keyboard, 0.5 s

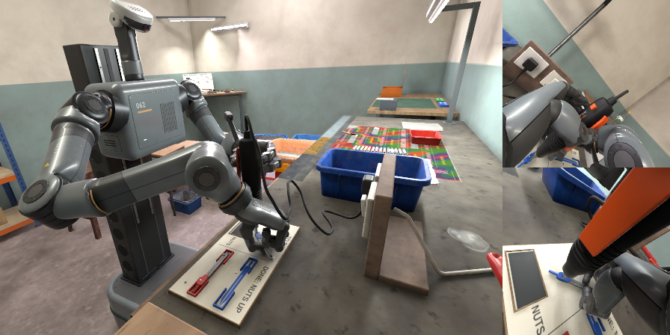R 17 358 434, -2 100 0, 99 2 12, 0, tips 17 34 108, 24 53 109, 6 45 63, -13 39 58. L -12 182 490, -30 -1 -95, -95 5 30, 40, tips 17 -19 124, 26 -76 125, 6 -76 125, -13 -38 59. Base. Camera 370, -2 37 93, 100 5 0

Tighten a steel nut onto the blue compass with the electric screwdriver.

L> d1 f2 x15
